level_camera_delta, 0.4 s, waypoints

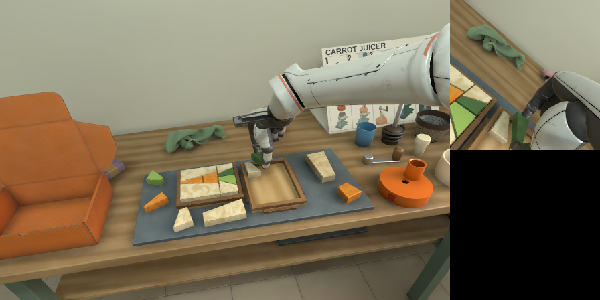R 64 490 619, 0 100 0, -22 0 97, 27, tips 21 33 176, 22 99 178, 9 63 95, -14 59 85, -31 57 76. Base. Camera 571, -5 59 80, 100 8 0

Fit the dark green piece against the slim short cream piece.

R502513498500500500485t500506499i501495499m500500500r500500499l501501499 B500500500
